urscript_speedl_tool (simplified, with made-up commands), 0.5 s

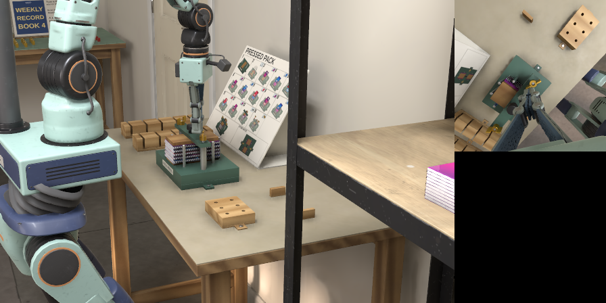R -78 511 1735, 0 100 0, -24 0 -97, 0. Camera 662, 0 32 95, 100 0 0

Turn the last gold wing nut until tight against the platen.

speedl(in_tool([0.069, 0.043, 0.001, 0.00, 0.01, -0.17]), a=5)
rq_move(255)
